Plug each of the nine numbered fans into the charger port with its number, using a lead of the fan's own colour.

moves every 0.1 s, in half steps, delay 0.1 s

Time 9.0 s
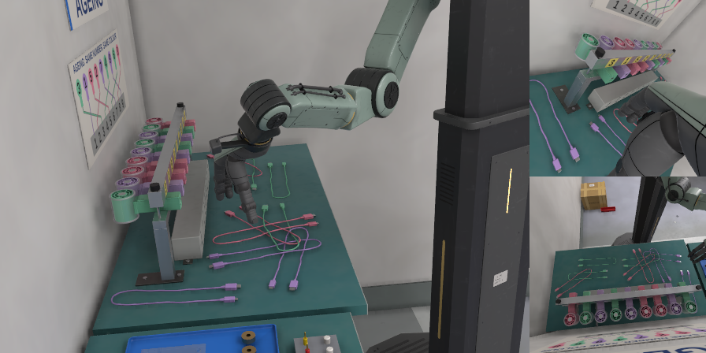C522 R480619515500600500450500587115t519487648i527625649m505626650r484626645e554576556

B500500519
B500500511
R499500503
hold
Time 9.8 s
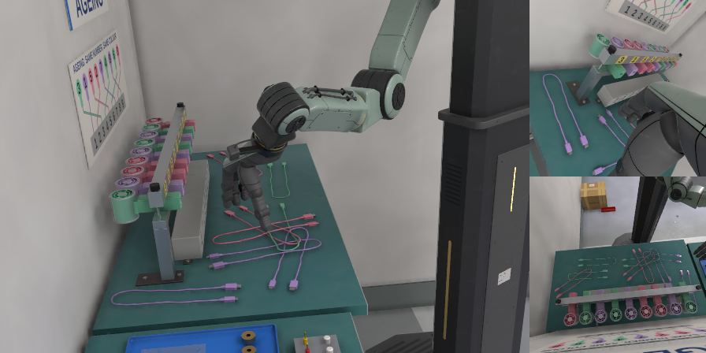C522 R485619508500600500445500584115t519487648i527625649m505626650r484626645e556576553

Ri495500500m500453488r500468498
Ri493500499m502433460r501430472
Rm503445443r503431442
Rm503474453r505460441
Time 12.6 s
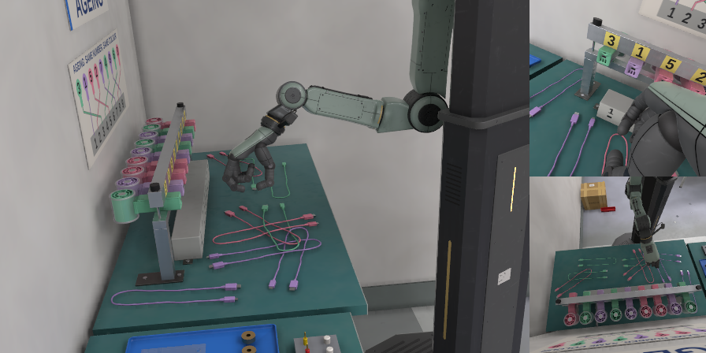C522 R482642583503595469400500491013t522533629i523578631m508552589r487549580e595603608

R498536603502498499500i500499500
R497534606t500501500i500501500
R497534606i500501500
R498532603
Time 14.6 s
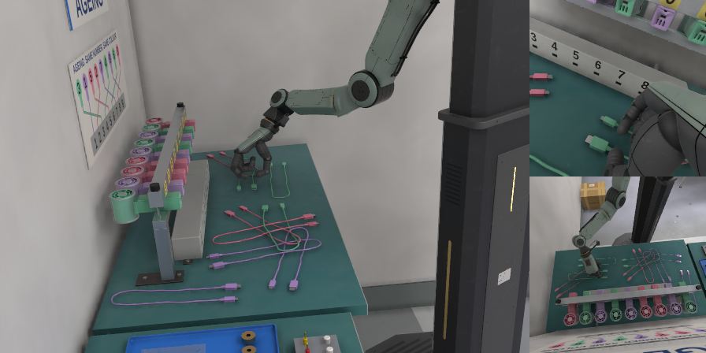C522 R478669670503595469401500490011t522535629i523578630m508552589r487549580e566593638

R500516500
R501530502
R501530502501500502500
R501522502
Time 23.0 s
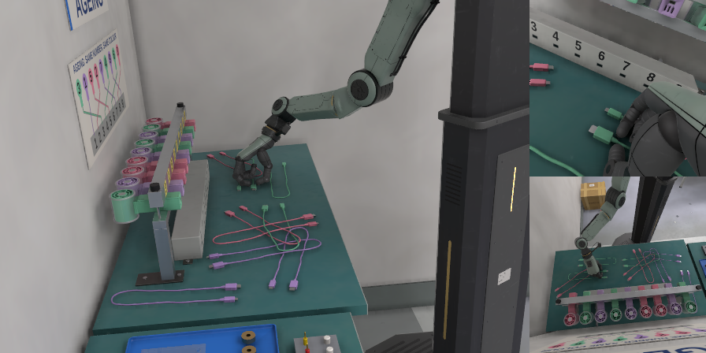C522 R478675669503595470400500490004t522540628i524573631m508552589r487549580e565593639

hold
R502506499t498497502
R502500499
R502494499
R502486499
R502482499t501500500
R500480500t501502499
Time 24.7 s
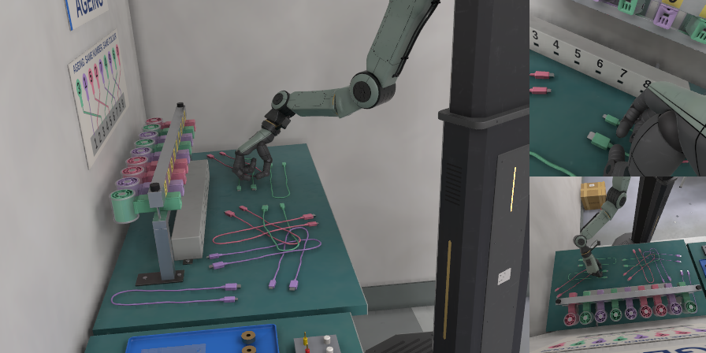C522 R478670669503595470400500490004t522540629i524573631m508552589r487549580e567594637

R497528499
R497526499
R500516500
R500508500
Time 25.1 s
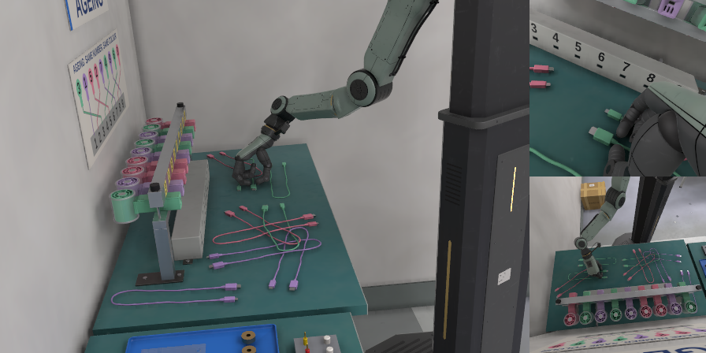C522 R478675669504595469401500490004t522540629i524573631m508552589r487549580e565593639

hold
hold
Rt500495501i500505500
Rt500490501i499509500
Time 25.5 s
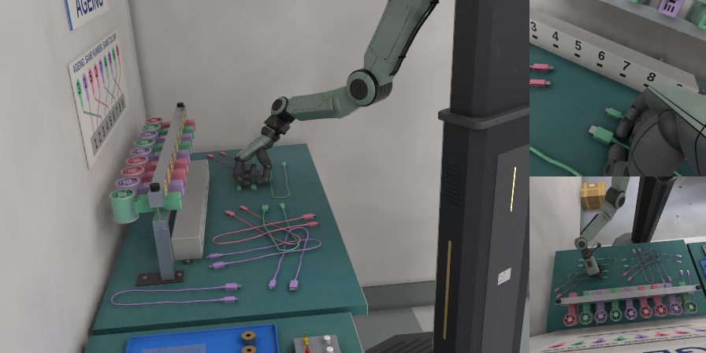C522 R478675669503595470401500490004t523540628i524573631m508552589r487549580e564593639

Rt499486500i498514500
Rt499484499i497516499
Rt498482501i497518501
Rt497482504i497518504
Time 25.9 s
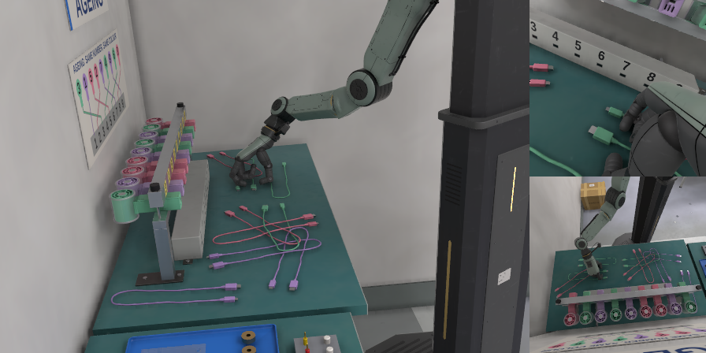C522 R478675669503595470401500490026t522525628i522588629m508552589r487549580e564593639

Rt497486505i497514506
Ri498509506
Rt498496504
Rt497497503i499504504
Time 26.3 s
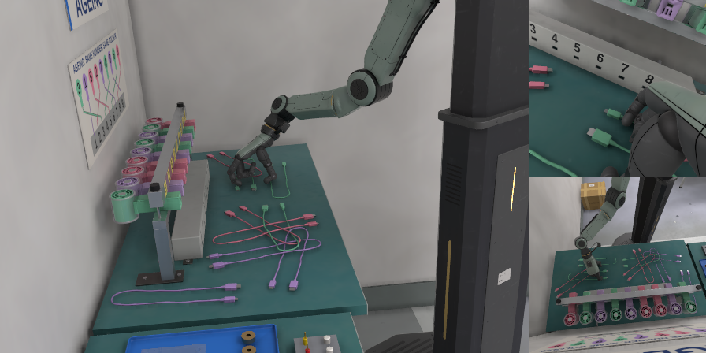C522 R477674669503595470400500490044t520512632i520599634m508552589r487549580e565593639

Rt498499502i499503503
R503514497t499501502i499501503
Rt499502502i499500502
Rt499503502i499499502
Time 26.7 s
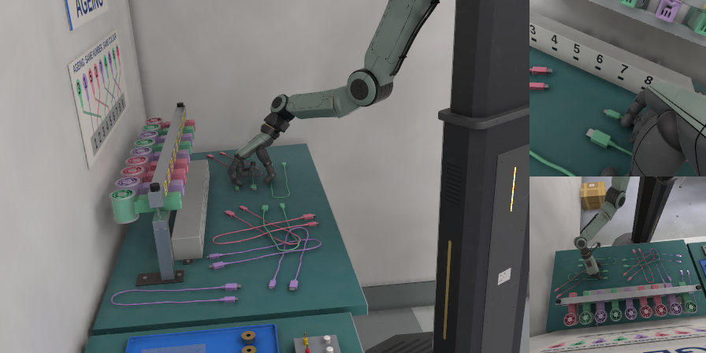C522 R477673669503595470400500490043t520513634i520598636m508552589r487549580e565593639

R503514497t499504501
R502512495t500505501i500497501
R502508495i500495500
R503504497t500504499
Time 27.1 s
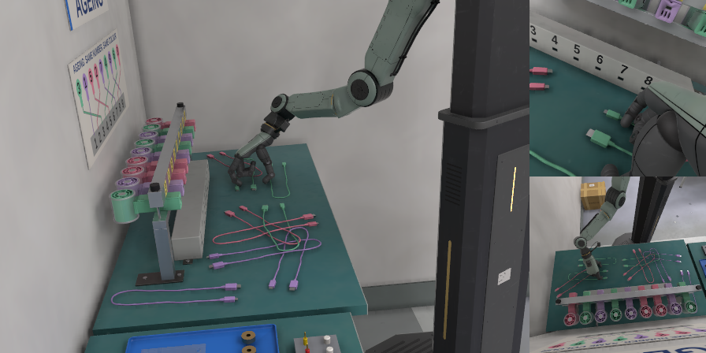C522 R477673669503595470400500490039t520518635i520598637m508552589r487549580e565593639

R503500497t500502500i500496500
R503494497t500504500i500495500m500500499r500500499
R502488499t501505500i501493499m500500496r500500496
R500486500t501505499i501494499
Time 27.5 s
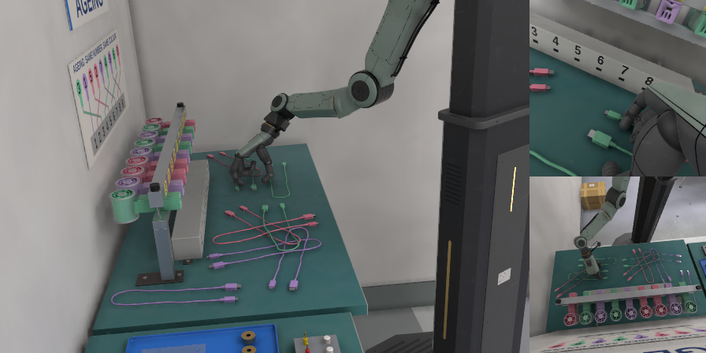C522 R478672669503595470400500490032t520521635i521592637m508552589r487549579e566594638

R500484500t501497499i500502498m500500502r500500501
R500480500
R500476500
R500476500
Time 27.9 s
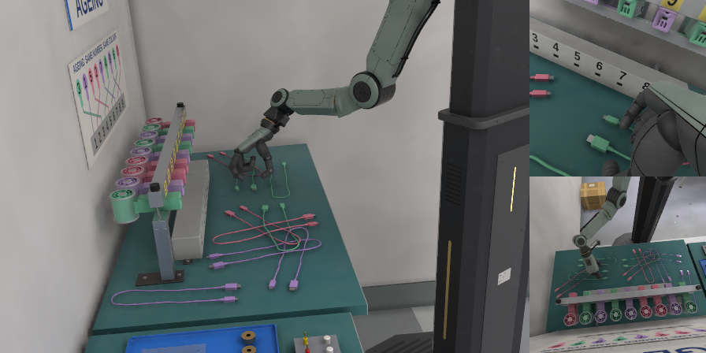C522 R478668669503595470400500490033t521520634i521592635m508552589r487549579e566594637

R500482500
hold
hold
hold
hold
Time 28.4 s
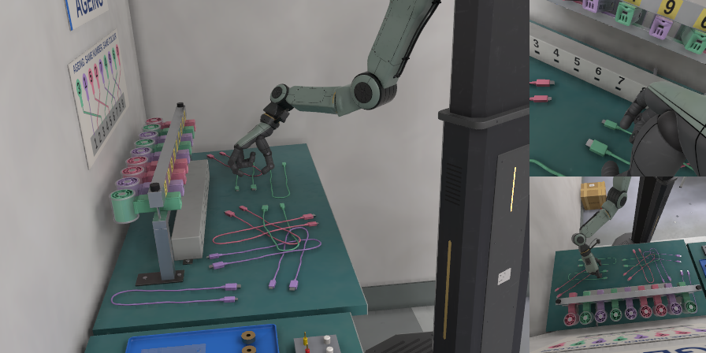C522 R478665669503595470400500490034t521520634i521593635m508552590r487549579e567595636

R500502500500502500500t501504495i501497495
R499506498t501507494i501493495
R501508497500502500500t501510495i502491496
R501508497500502500500t500509498i501490499
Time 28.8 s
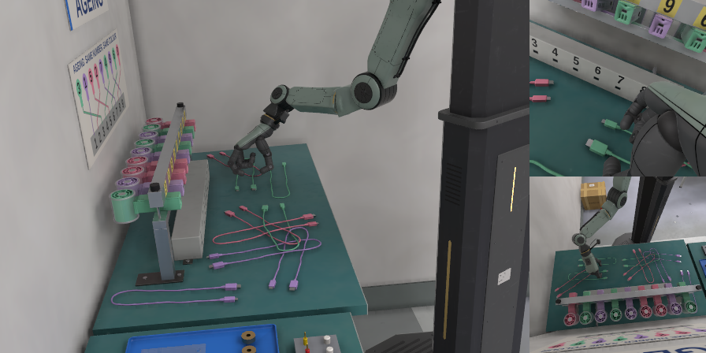C522 R478666669503595470400500491027t522525629i522588631m508552590r487549579e567595636

R501508497500502500500t500507500i501489500
R500508500i501489500
R500506500t500505500i500495500
R500504500t500507500i500496500
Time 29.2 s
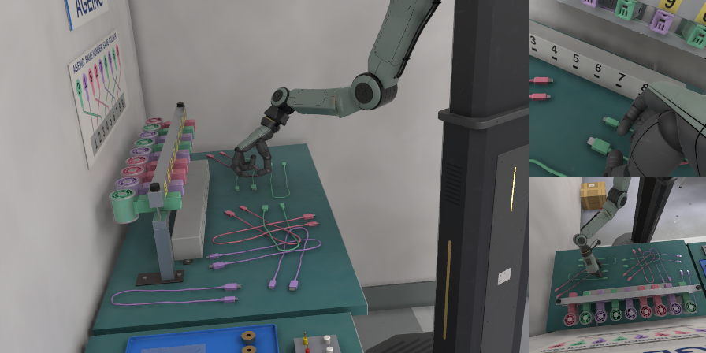C522 R478668668503595469400500492012t522533629i524575630m508552590r487549579e567595636

R500506500t500498500i500499500
Rt501498499i501495499m500500498r500500499
R500502500t500498500i500499500m500500499r500500501
Rt500503500m499500500
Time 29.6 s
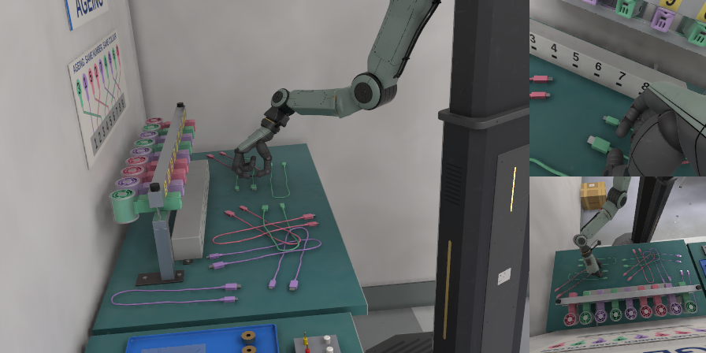C522 R478668668503595469400500492009t523534628i524572630m508552589r487549579e567595636

Rt500504501m500500501
Rt500505500
R500502500t500502499i500498499r500500499
R500514500t500500499i500501500r500499500
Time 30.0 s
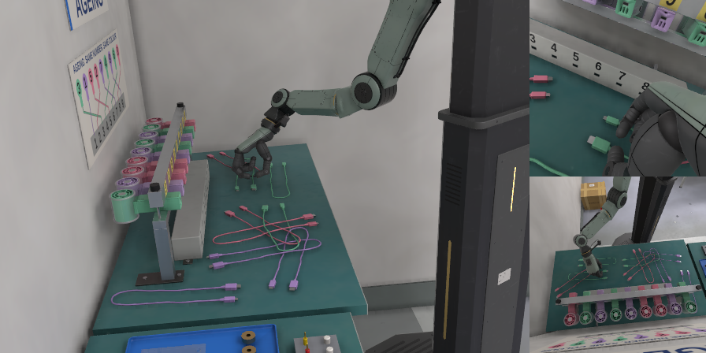C522 R478669668503595469400500492005t523538629i524572631m508552589r487549580e567595636

R500526500t500499500i500499500
R500528500t500501501i500501501
R500522500
R500514500501500502500t500502500
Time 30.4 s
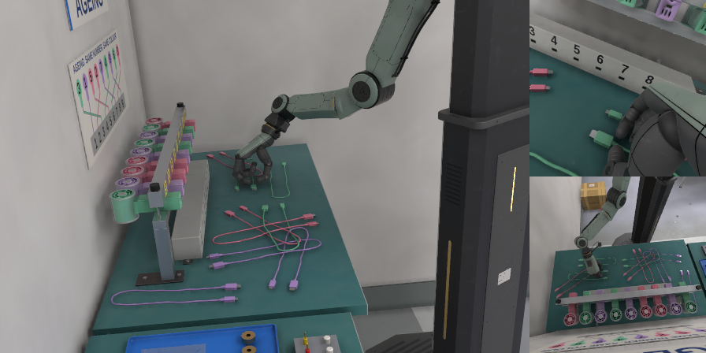C522 R478674668503595469400501492005t522539629i524572631m508552589r487548580e566594637

R500510500
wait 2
Ri500498500
Rt499504500i500495500
hold
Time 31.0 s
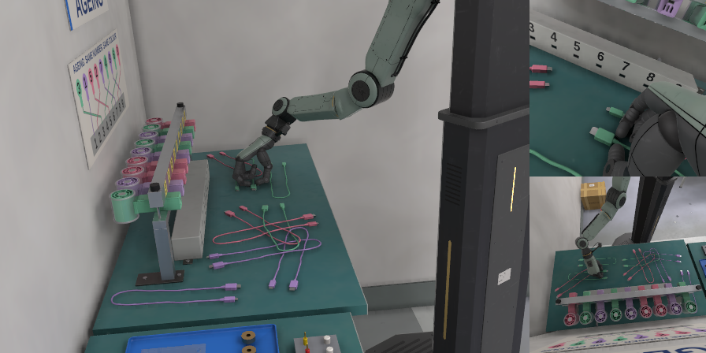C522 R478675668502595469400500492003t523540628i524572631m508552589r487548580e566594638

Ri501495500
Rt500503501i501495500
Ri501495500
Rt500503501i500496500
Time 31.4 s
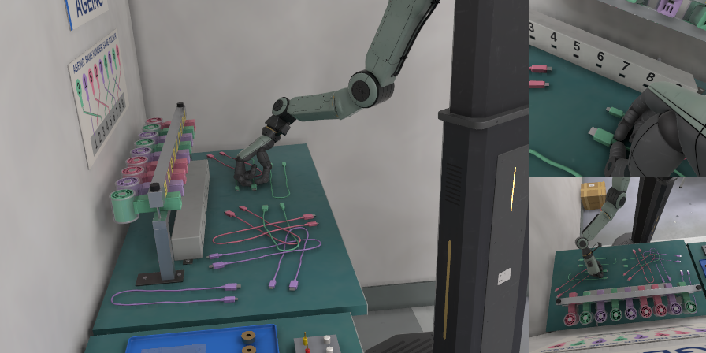C522 R478675668502595470400500492000t522544628i525566631m508552589r487548580e566594638

Rt500500499i500499499
Rt500503498i500496497m500500498r500501498
Rt500504498i501495497m500500497r500500497
Rm500500496r500500496
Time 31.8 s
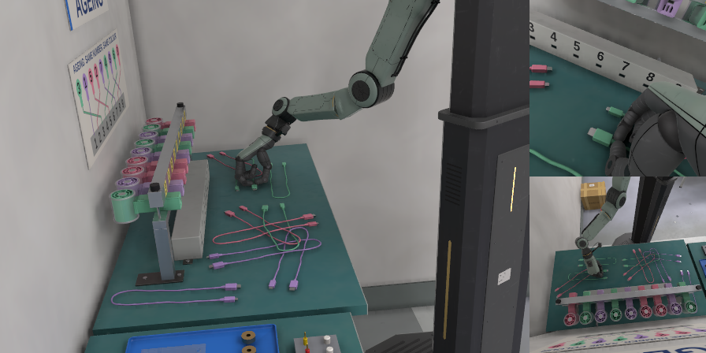C522 R478675668502595470400500492000t522545628i525564631m508552589r487548580e566594638

R500496500m500500496r500500497
R500488500r500501497
R500484500m500500498
R500482500m500500497r500501497
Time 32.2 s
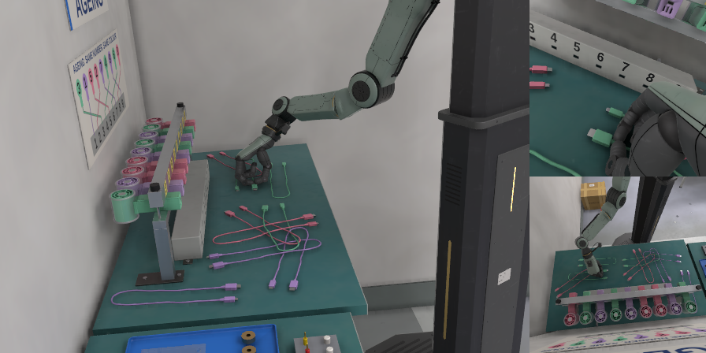C522 R478674668502595470400500492000t522545628i525563631m508552584r487549575e566594637

R500480500m500500496r500500497
R500480500r500501497
R500488500m500500497r500501497
hold
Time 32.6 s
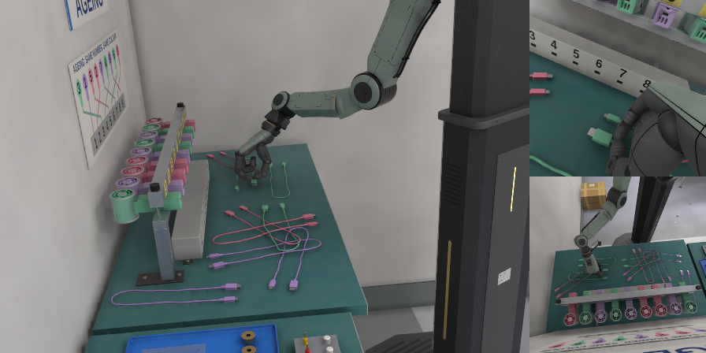C522 R478670668502595470400500492000t522545628i525563631m508553580r487549572e567595636

R500500500m500501497r500501498
hold
R500496500
R499480498500502500500
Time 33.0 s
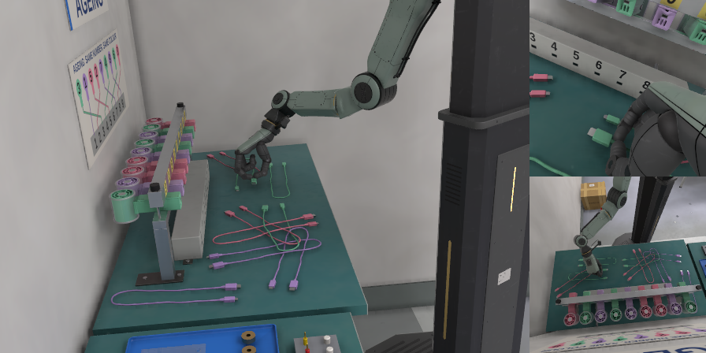C522 R478669668502595469400500492000t522545628i525563631m508553577r487551569e567595636

R498466496500504500500
R498470490499514498500
R496480484499526498500r500500499
R496488480501536497500t501505498i501495497
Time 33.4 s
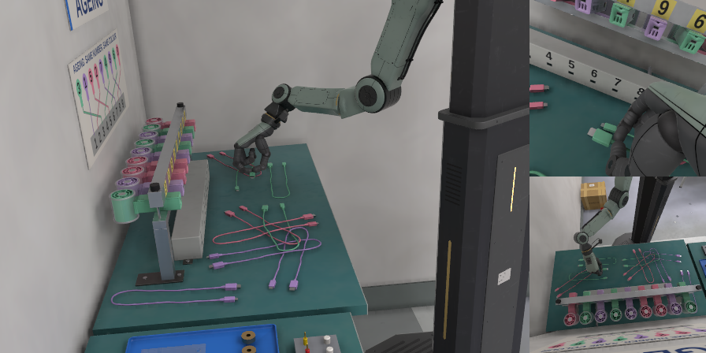C522 R477664667500595469400500500000t522545628i525563631m508554577r487551569e570596633

R493492479501542497500i501494497m500500499
R492498475501546497500t501506497
R493500473501550497500t501508497i501492496
R494500474501548497500t502509496i502491495r500501499
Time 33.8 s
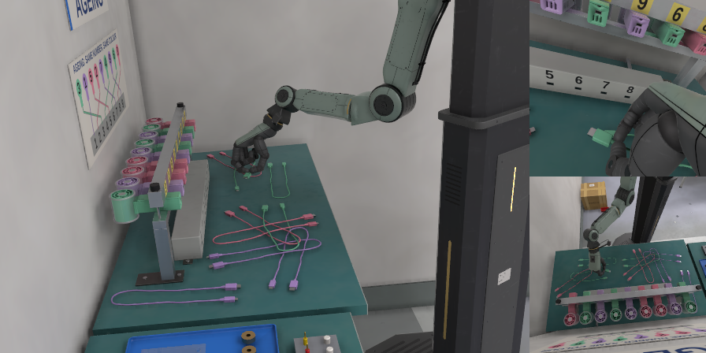C522 R476662662493595471406503533000t522545628i525563631m508554576r487551568e577600623

R494502474502546499500
R492502475501544497500
R493502477501544497500
R493502477499542498500
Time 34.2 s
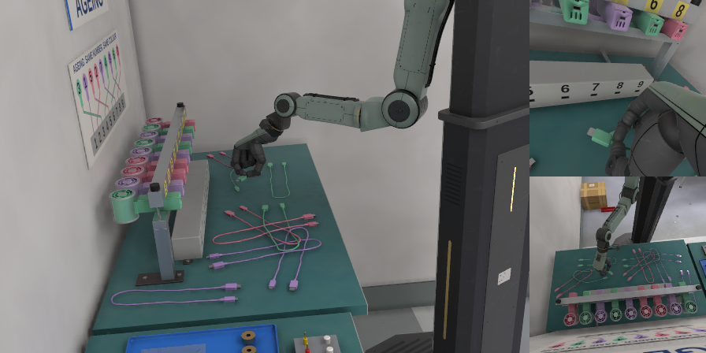C522 R474662657485596476422504563000t522546629i526563631m508554576r487552567e584602615

R494502474499542498500
R494504474498544496500
R492504475498544496500
R489504474498546496500
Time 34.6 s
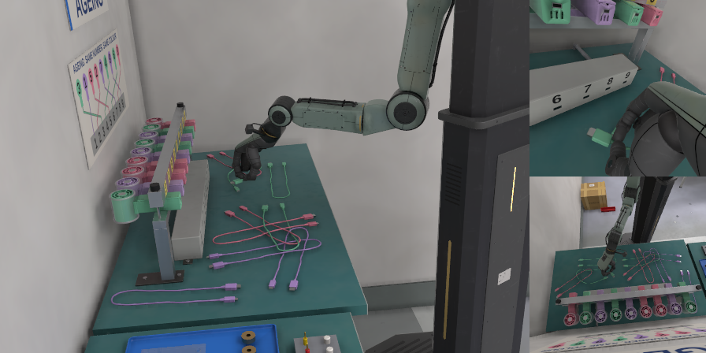C522 R472663652480596481447506585000t522546629i526563631m508554576r487552567e585602612

R488504472498548496500
R486504471499546498500
R485508474499542498500
R480512478497532499500
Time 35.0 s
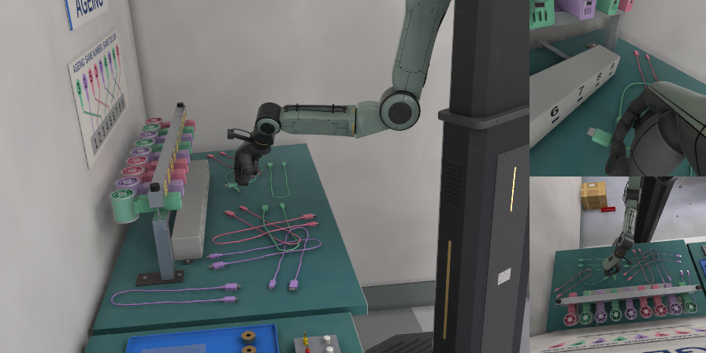C522 R469664646476596488480507598000t522546629i526563631m508554576r487552567e580602611

R473518483497520499500
R469522489499510498500
R472522495499504498500t500507497i500493496m500501499
R481514497t501508496
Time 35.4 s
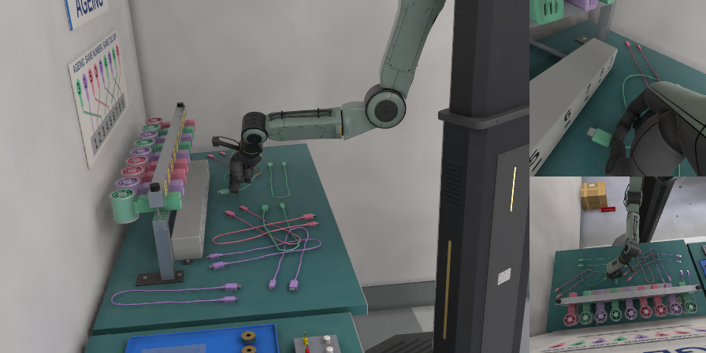C522 R463668643475596491494508599000t522546629i526563631m508554576r487552567e570599611

R493506499i501492495
hold
Rt501505498i501495497
Rt501504498m500500501
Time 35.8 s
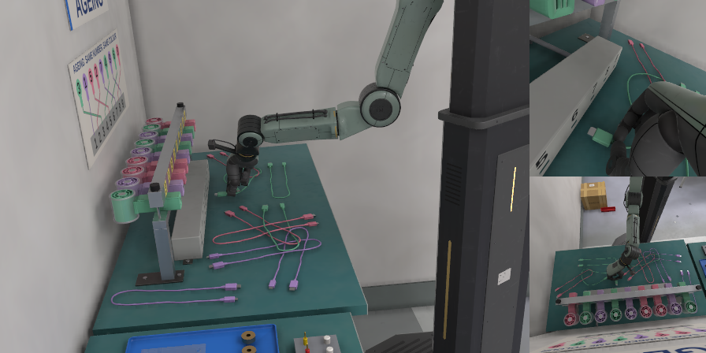C522 R462670643475596490494508599000t522546629i525563631m508554575r487552567e567598611

R491500499497502499500
R475500497494502496500m500499502r500499501
R471498499496502495500t501505498
R482498499
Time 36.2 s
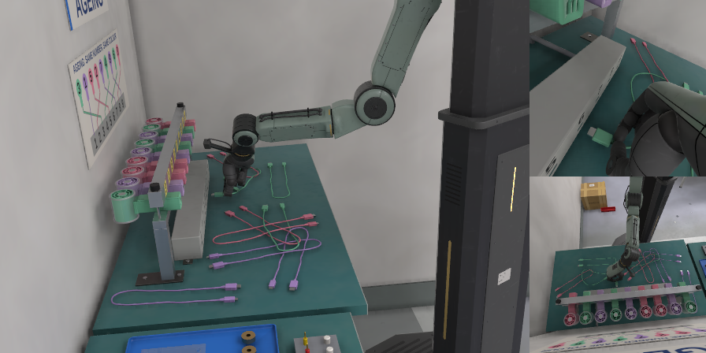C522 R458670642477596488495511599000t522546629i525563631m508554577r487551568e563597611

R490500498m500500499
R491498499
R491500499
R491500499
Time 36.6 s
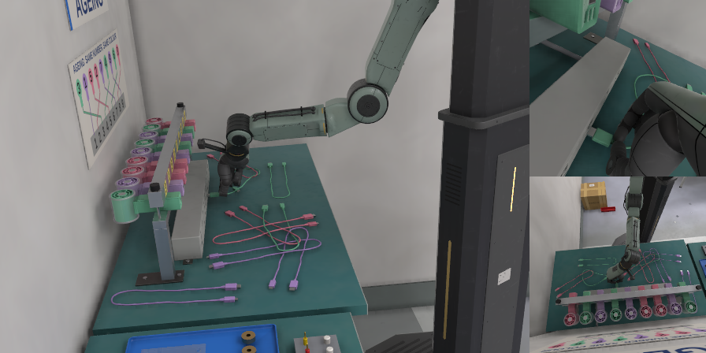C522 R456670642477597488495511599000t522546629i525563631m508554576r487551568e559596611

R486500497
R481498497m500500501
R479496496t502506497i501494496
R478496494i501493496m500501500
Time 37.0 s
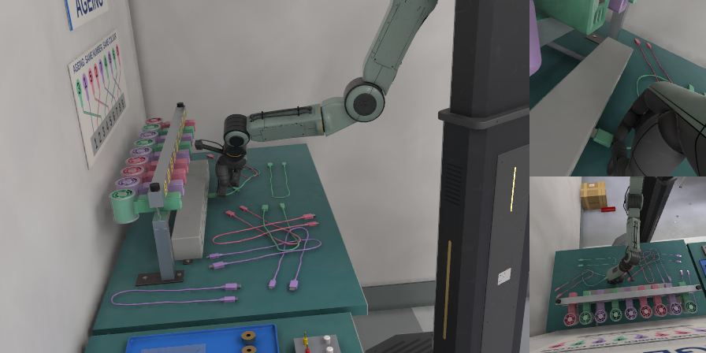C522 R454670642478597488496511599000t520546629i525563631m508554576r487551568e557595611

R478498494t503507496i502492495r500501499
Rt503508496i502491495m500500499
R490498498t503509496i502490494
R497496499
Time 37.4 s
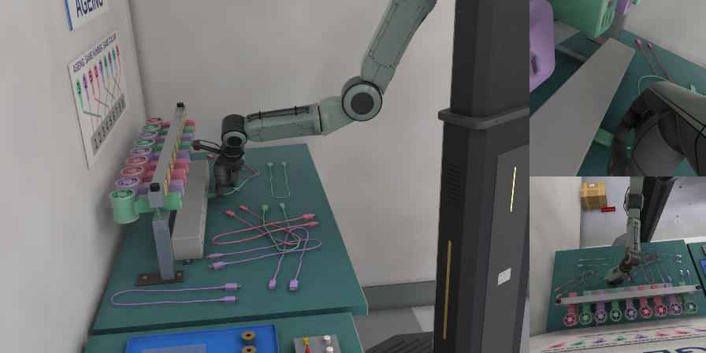C522 R453670642478597488496511599000t521546628i525564631m508554576r487552567e555594611

R501498502
R503500503
hold
Rt502507496i502491495
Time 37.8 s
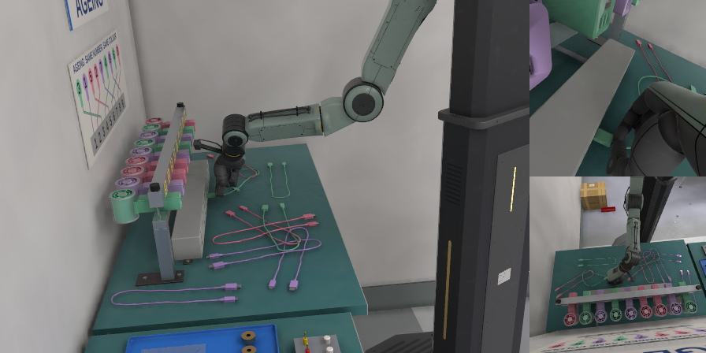C522 R453670642477597488495511599000t522546629i525564631m508554576r487552567e556595611

R503500501t501505498i501494497
Rt501504498
Ri501495497
R502498499501502497500
R499498498508506492500t501505497i501494496
R494498496510506492500t501506497i501493496
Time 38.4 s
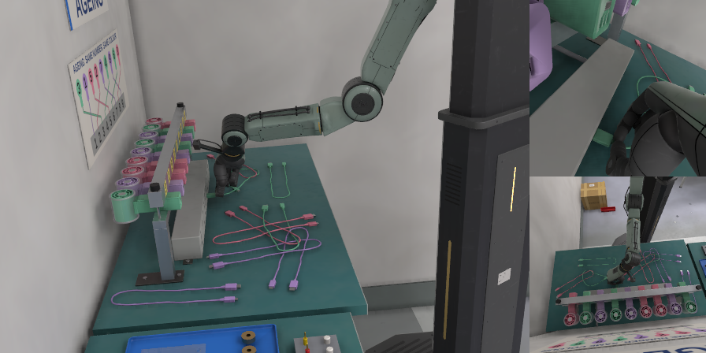C522 R454670642479597489497510599000t522546629i525563631m508554576r487552567e556594611

R490498496t501505498i501494497
R485498495t501506497i501493496
R479498496t502507497
R479498496i502491495
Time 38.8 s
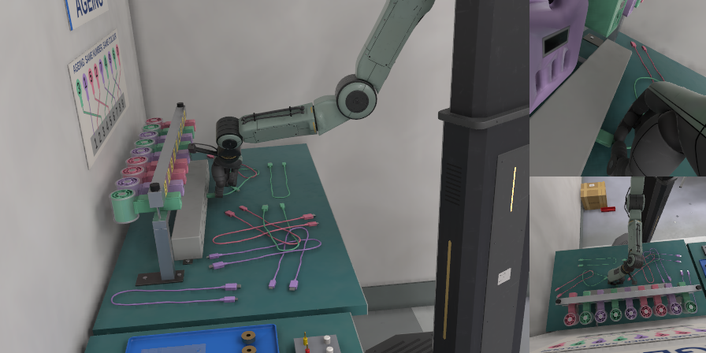C522 R453670642482598493500507600000t521546628i525563632m508554576r487552567e551592610

R478496494t503508496i502491494
R483498496t503509496i502490494
R492496497
R497496499
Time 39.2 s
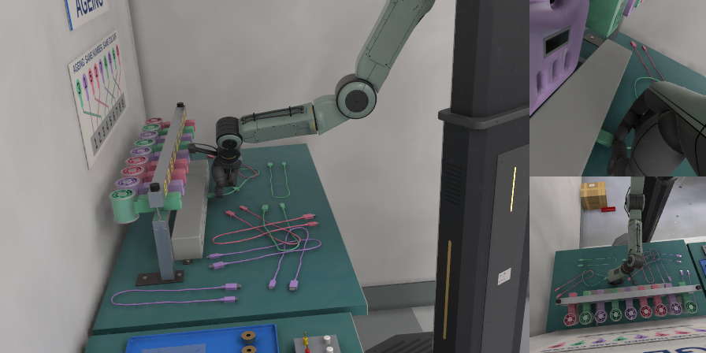C522 R453670642481598493500507600000t521546628i525564631m508554576r487552567e551592610

R500498500
R501498502
hold
Rt502506497i502492496
Rt501504498i501495497
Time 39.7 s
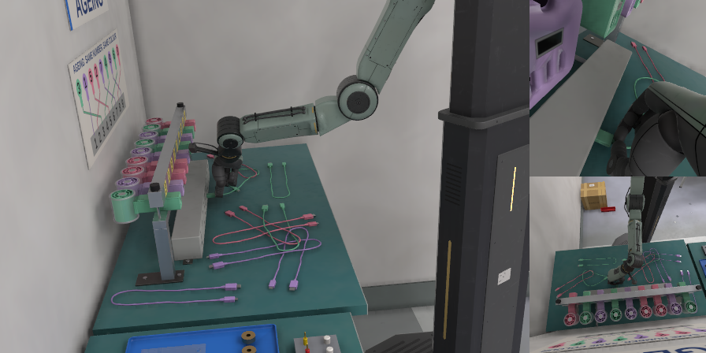C522 R453670642481598493499507600000t522546629i525563632m508554576r487552567e552593611

hold
R497500499t501503498i500496497m500500502r500499501
Rt501500499i500501498m500499506r500498505
Rt501496500i499507499m500500507r499500508
Rt501494500i499509499m500499507r500498510
Ri499509500r500498508
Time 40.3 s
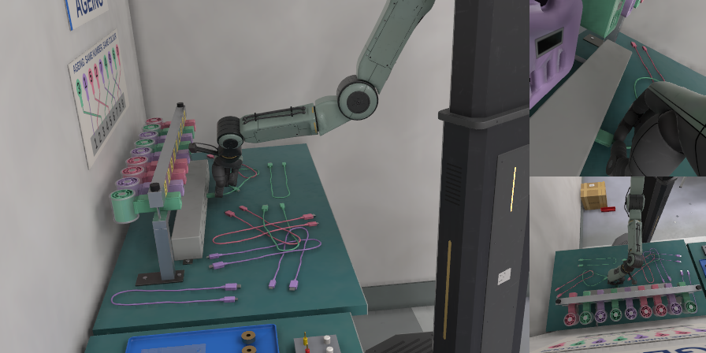C522 R453670642481598493499507600000t522545628i525565630m508553581r487550572e552593610

Rt500496500i499504500m500500503
Ri500501500m500500503
hold
R503496501m499500503
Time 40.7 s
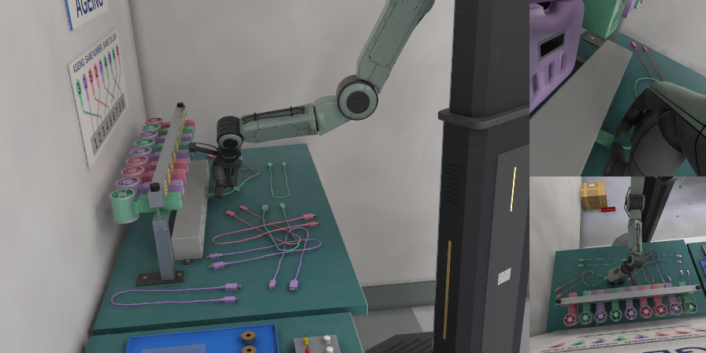C522 R453670642481598493499507600004t522539628i524573630m508553586r487548580e552593610

R504486500t500501500m499500503
R511476500
R518468497500502500500
R525468487501510502500
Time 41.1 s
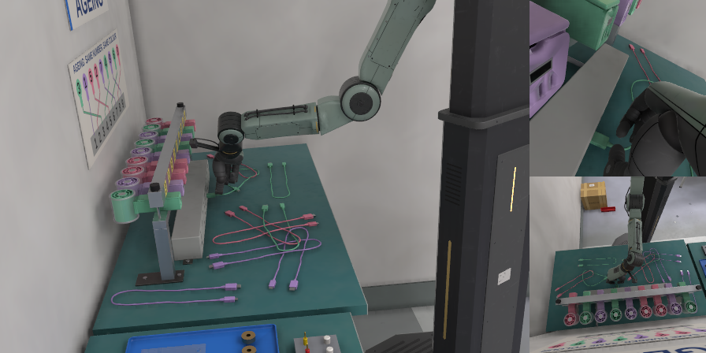C522 R455666642481598493499507600004t522540628i524573630m508552589r487548580e554594610

R523474473502522504500
R522488460504530505500
R516494456504534505500
R516500456503536503500
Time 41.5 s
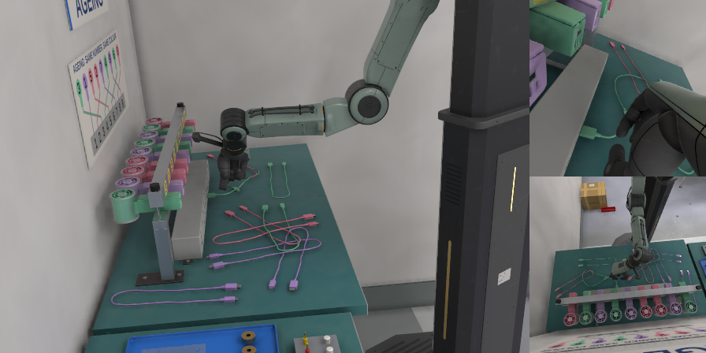C522 R460661635477597499516505599004t522540628i524573630m507552589r487548580e558595608

R514500455505534502500
R516500454505534502500
R514500455503536503500
R514504455503534503500
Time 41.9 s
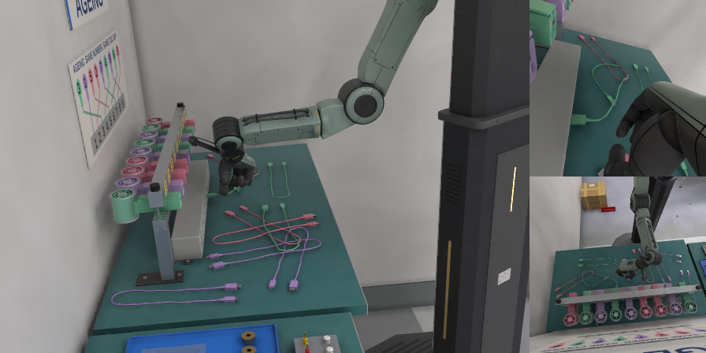C522 R463661626475596509541503591004t522540628i524573630m507552589r487548580e554593603

R513504453505534502500
R514510455504532500500
R512520460503528501500
R510530472502518499500
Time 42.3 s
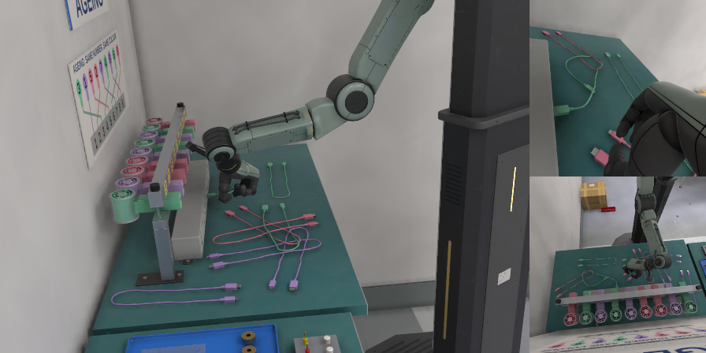C522 R466663617476595518562501578004t522540628i524573630m507552589r487548580e547589598

R505532487
R502524495
R500510500
hold
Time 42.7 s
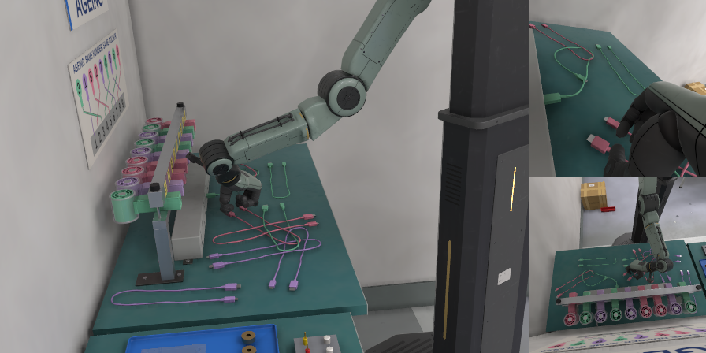C522 R467669614477595521567500575004t522540628i524573630m507552589r487548580e541586595

hold
hold
R498514501500502500500
R498528501
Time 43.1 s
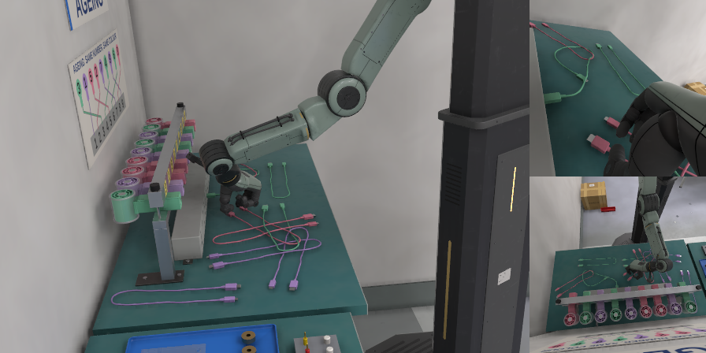C522 R467669614477595520567500575004t522540628i524573630m507552589r487548580e541586595

R498528501500502500500
R500522500
R500514500
R500510500
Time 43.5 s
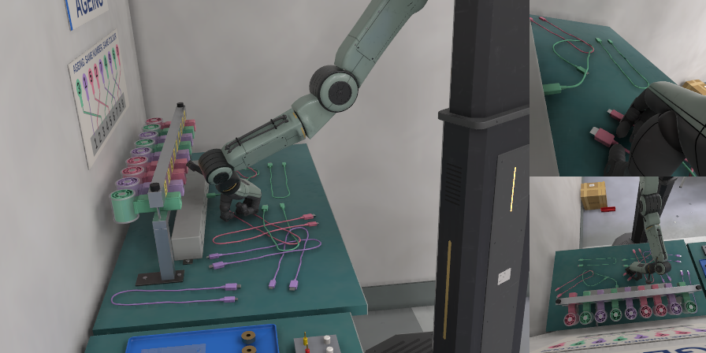C522 R467675614478595521568500574004t522540628i524573630m507552589r487548580e536582594

hold
hold
Rt500500501i500499500
Rt500503501i500495500
hold
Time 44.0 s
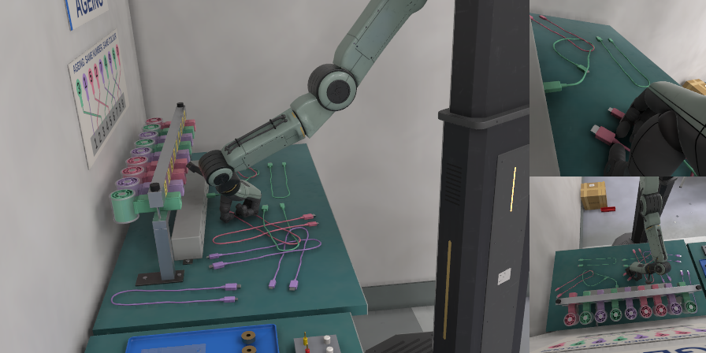C522 R467675614477595521568500574003t522541628i524573630m507552589r487548580e535581594

Rt500503500i500495500
Rt500503500i501495500
Ri501495500
Rt500499500i500499499
